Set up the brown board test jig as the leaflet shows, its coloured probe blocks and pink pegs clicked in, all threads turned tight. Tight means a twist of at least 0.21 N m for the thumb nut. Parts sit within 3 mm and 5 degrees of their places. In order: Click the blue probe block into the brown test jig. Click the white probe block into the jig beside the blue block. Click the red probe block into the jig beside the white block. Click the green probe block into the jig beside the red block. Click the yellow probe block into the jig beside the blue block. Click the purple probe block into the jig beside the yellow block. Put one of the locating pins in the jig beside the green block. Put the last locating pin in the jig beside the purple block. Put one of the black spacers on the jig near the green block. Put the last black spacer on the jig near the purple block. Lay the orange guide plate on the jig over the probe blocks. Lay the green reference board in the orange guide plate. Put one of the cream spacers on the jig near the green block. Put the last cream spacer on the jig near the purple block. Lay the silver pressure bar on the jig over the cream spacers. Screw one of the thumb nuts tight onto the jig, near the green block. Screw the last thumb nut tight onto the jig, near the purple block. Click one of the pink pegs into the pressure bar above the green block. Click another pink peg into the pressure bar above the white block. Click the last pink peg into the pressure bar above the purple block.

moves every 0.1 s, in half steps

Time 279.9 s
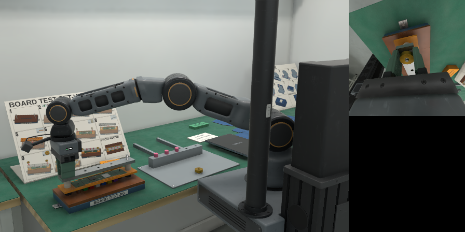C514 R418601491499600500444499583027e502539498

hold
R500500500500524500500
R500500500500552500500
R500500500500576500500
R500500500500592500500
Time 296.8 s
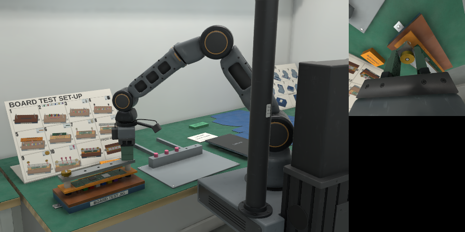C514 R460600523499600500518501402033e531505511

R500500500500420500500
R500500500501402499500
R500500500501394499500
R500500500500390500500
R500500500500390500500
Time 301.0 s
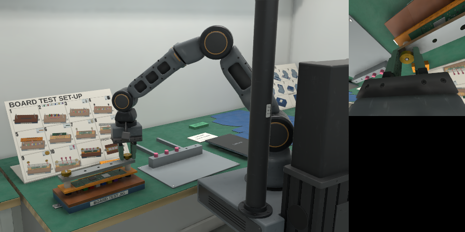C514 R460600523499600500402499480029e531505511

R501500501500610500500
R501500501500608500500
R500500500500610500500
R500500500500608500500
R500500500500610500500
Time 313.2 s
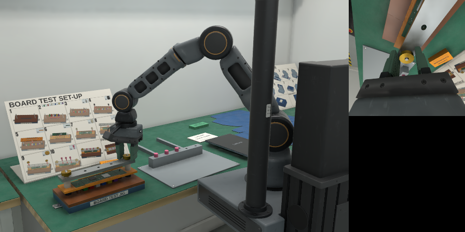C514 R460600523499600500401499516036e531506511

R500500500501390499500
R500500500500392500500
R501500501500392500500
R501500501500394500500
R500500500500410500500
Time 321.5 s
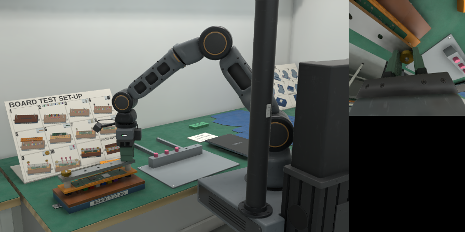C514 R460601523500600500511500599027e530506511

R500500500500610500500
R500500503500608500500
R500500503500604500500
R500500503500590500500
R501498501500568500500
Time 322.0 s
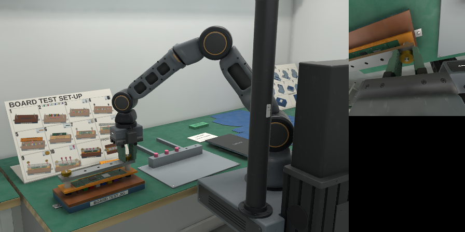C514 R460601523499600500588500547027e530506511

R501498501500536500500
R501498501500512500500
hold
hold
R501498501500512500500
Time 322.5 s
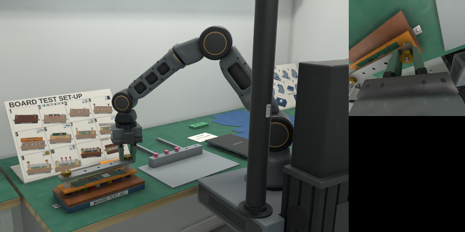C514 R460601523499600500595500531027e530506511

R501498501500524500500
R501498501500528500500
R501498501500528500500
R501498501500528500500
R501498501500528500500
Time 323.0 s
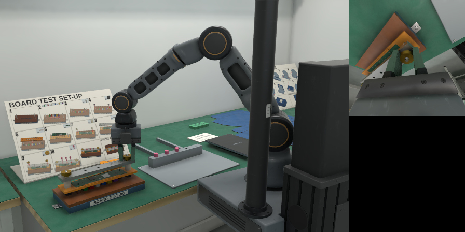C514 R460601523499600501600501506027e530506511

R501498501500528500500
R501498501500528500500
R501498501500528500500
R501498501500528500500
R501498501500528500500
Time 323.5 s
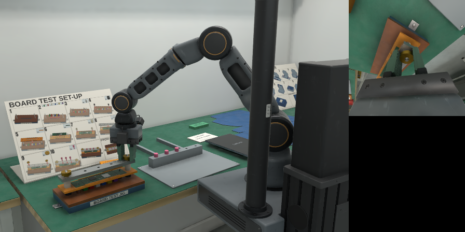C514 R460601523499600501598501480027e530506511

R501498501500530500500
R501498501500530500500
R501498501499528501500
R501498501499528501500
R503498503500528500500
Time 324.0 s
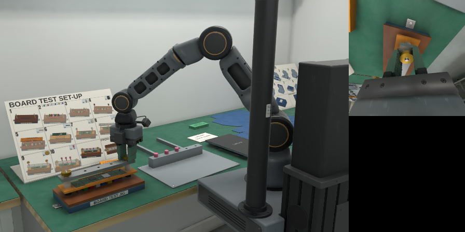C514 R460601523499600500589501454027e530506511

R503498503500522500500
R503498503500514500500
R501498501500512500500
R501500501500496500500
hold
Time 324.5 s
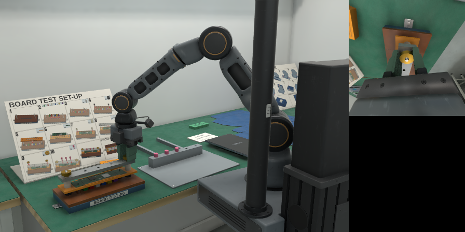C514 R460601523499600500583501445027e530506511

hold
hold
hold
R501500501500498500510
R501498501
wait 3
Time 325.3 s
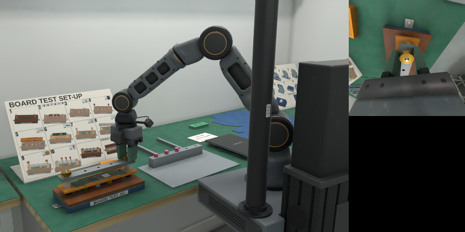C514 R460601523499600500584501446037e531506511

hold
hold
hold
R500484500
R501468501
R508458512500498500500
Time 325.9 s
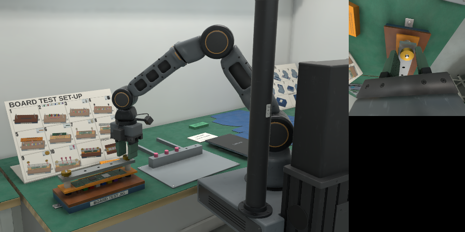C514 R460597523499600500585501447037e532505511

R515458526500496500500
R529472551500492500500
R542490572500490500493
R549504582501488499500
R549514582501488499500
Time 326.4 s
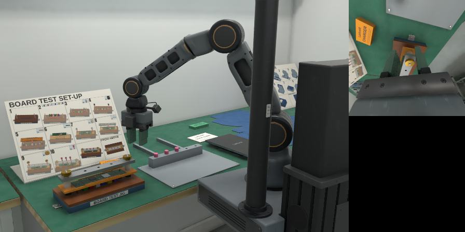C514 R469592538499600500589501453031e539501515

R546522579500488500500
R546530579499488499500
R541540571501490499500
R535548557501492499500
R522548534501494499500
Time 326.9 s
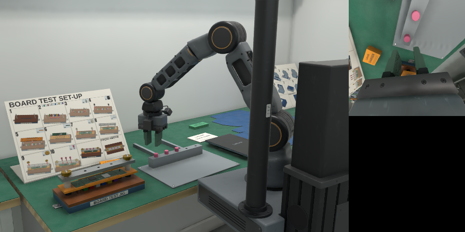C514 R480601558500600500593500463030e540503523

R509540516
R502526506
R501512501
hold
hold
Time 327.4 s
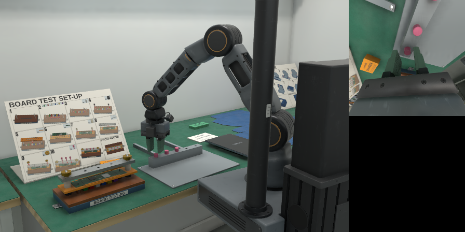C514 R482607560500600501593500464030e538505526

R500500500
hold
R500502500
R501514499
R501526499
R501524499
R501516499
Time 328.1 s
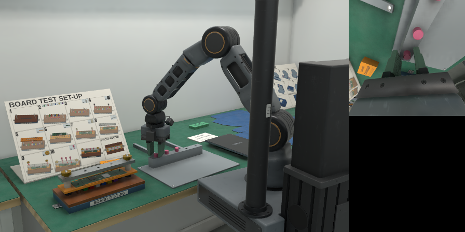C514 R482612560500600501593500464030e536506527

hold
hold
R499500501500502500477
hold
hold
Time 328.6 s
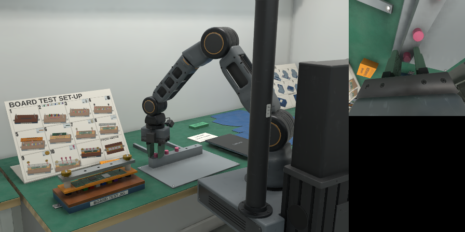C514 R482613560500600501593500463027e535507527

hold
hold
hold
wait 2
R500494500
R500486500
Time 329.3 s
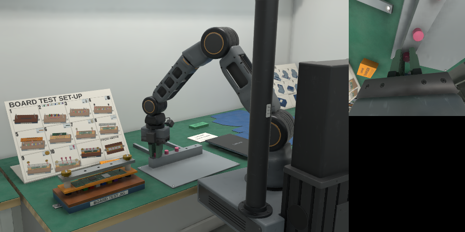C514 R482612560500600501593500463015e536506527

R500478500
R500470500
R500464500
R499458496
R490448485500498500500
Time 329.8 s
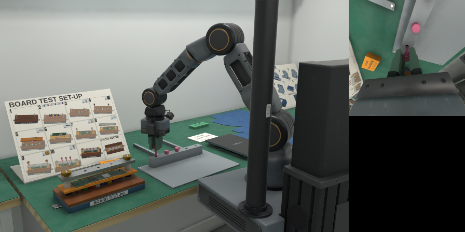C514 R482604560500600501593500463015e539503525

R474440470500496500500
R455448449500492500500
R440462433499490501500
R432474424499490501500
R431482419499490499500
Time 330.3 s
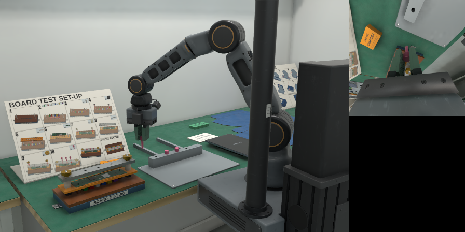C514 R469591545499600501595501470015e538502517

R433486421499490499500
R431488419499490501500
R431490419499490501500
R430494421499490501500
R430496421499490501500
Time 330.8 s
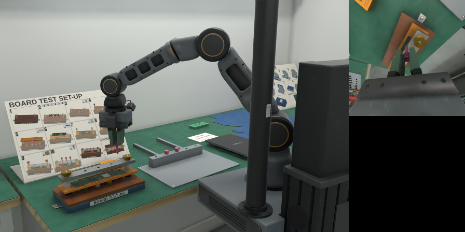C514 R450588523500600500598500479015e528508511

R431498419500490500500
R434502422500490500500
R436506428500492503500
R450512443500494503500
R466516461499494501500
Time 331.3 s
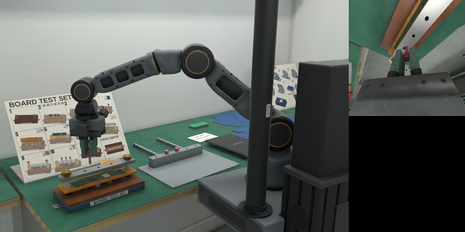C514 R433589503500600501599501487015e515519503

R483514481
R496508496
R500502500
hold
hold
hold
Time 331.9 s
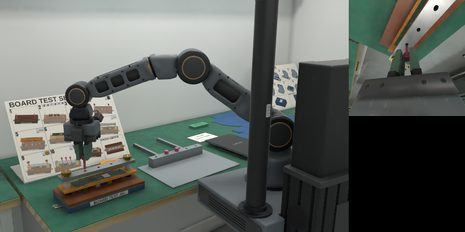C514 R430591500499600500599501489015e513522502

R501502501
R501504501501500499500
R500506500
R500508500
R500510500
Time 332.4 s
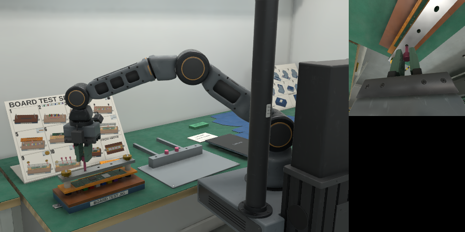C514 R430592500500600501599500489015e512522502

R500512500
R500508500
hold
R501500501
hold
R500500500
R500506500
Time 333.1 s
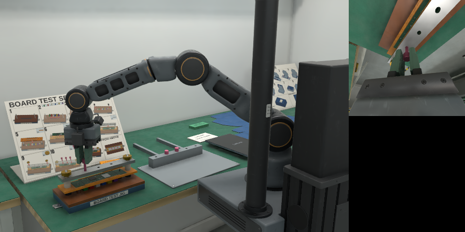C514 R430594500500600500599500489015e512523502

R500516500
R500524500
R500526500
R500530500
R500530500
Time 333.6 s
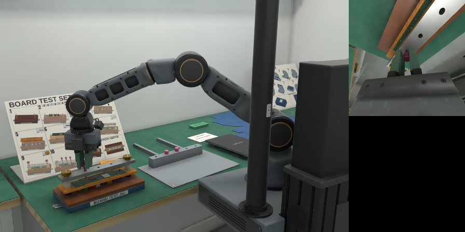C514 R430598500499600501599501489015e511524502

R500532500
R500526500
R500520500
hold
R500512500
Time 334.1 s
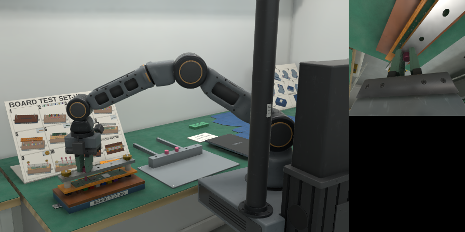C514 R430601500499600501599501489015e510525502

R500504500
R500498500
R500496500
R500494500
hold
hold
hold
R500500500
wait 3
R500498500500500500510
R500496500500500500509
R500494500
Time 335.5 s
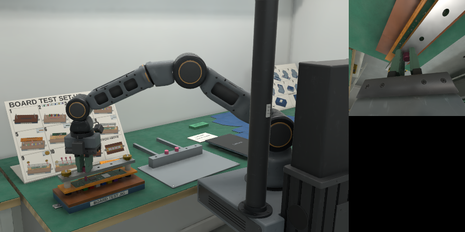C514 R430601500500600501599500489015e510525502

hold
hold
hold
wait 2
R501490501
R503478503
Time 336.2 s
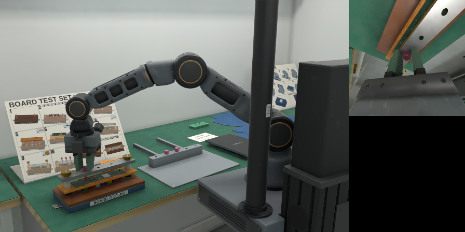C514 R430599500500600501599500489024e511524502

R516466515501498501500
R533462535501496501500
R552470558500494500500
R566484575499492499500
R574494581499492499500
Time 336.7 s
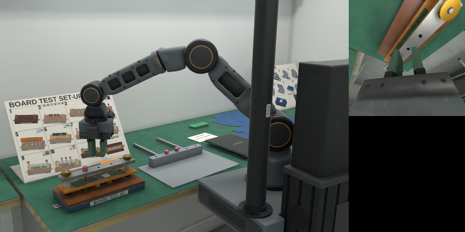C514 R441592512500600501600501493024e520513507

R574500581500492500506
R574504581500490500500
R574506581501490499500
R574508581501490499500
R574510581500492500500
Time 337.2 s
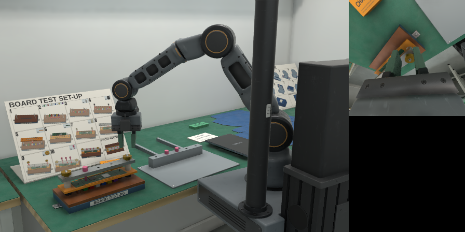C514 R461593534499600501600501502030e534504514

R572512581500492500500
R572514581501492499500
R572518578501492499500
R572522578501490499500
R568528576500492500500
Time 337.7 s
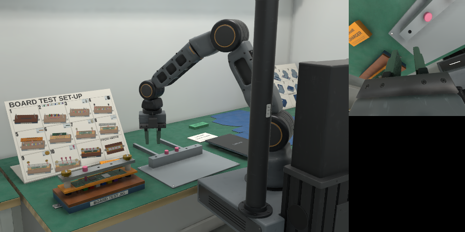C514 R481598556499600501599501511030e543501522

R561534569500494500500
R545538551501494499500
R525538528
R509528510
R503514503
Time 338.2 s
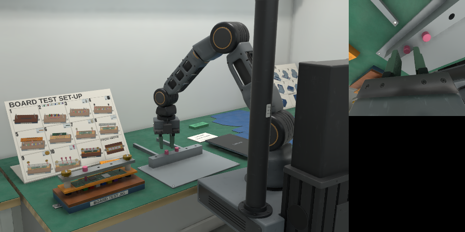C514 R492607568500600501599500514030e543503528

hold
hold
hold
R499514499
R499526499
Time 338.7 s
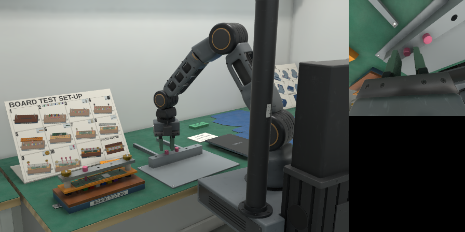C514 R492610568500600501599500514030e542503529

R500526500
R500516500
hold
R500502500
R500500500500500500477
hold
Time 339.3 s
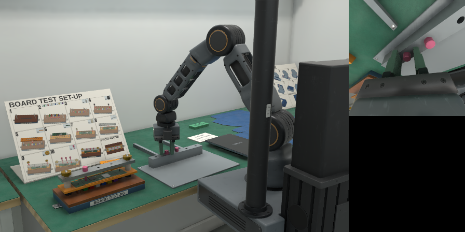C514 R492613568500600501599500514030e540505530

R500500500
hold
hold
hold
hold
hold
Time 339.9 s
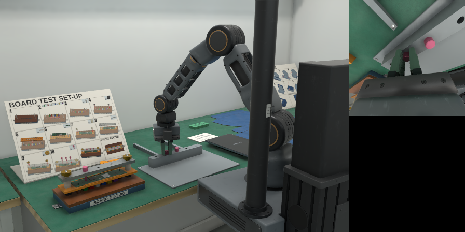C514 R492613568500600501599500514015e540505530

R500494500
R500486500
R500476500
R500470500
R500466500
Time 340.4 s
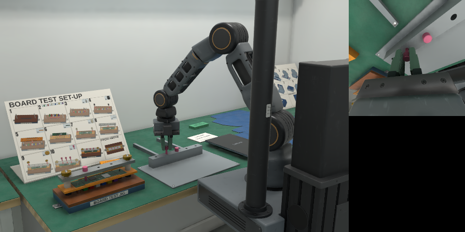C514 R491607568500600501599500514015e542503528

R499460499
R487446485499498499500
R472436466499494499500
R454444445500492500500
R438458430500492500500
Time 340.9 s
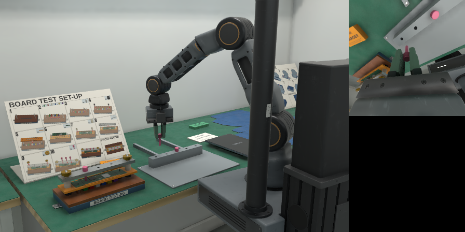C514 R484593559500600501598500519015e546499522

R431470422500490500500
R428476419499490501500
R430482418499490501500
R430486418499490501500
R427488418500490500500
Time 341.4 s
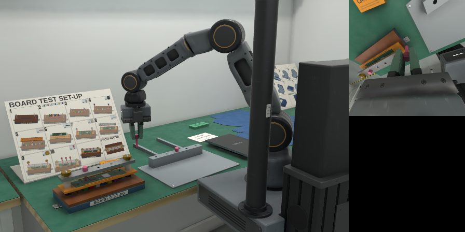C514 R464587536500600501596500528015e539501515

R427490418500490500500
R429494416499490501500
R429498416499490501500
R430504421499490501500
R435512427499490501500
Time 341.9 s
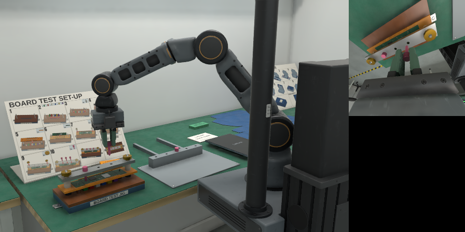C514 R445586514500600501593500537015e526508508

R452522446500492500500
R470528466500496500500
R487522485499498501500
R497510497
hold
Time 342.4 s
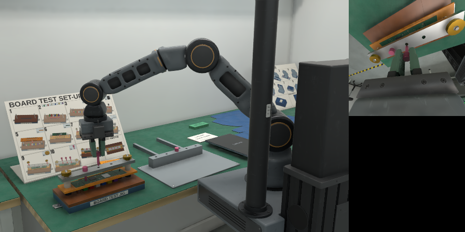C514 R439591507499600500592500540015e519514505

R499502501
hold
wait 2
R503500500
R503504500
R501506501
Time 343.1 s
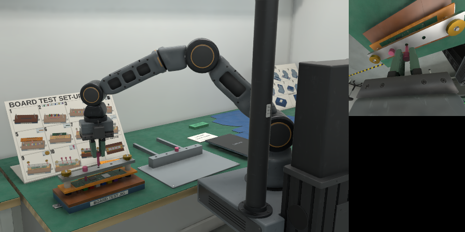C514 R439591507499600500592500540015e519514505

R500510500
R500510500
R500510500
hold
R500504500
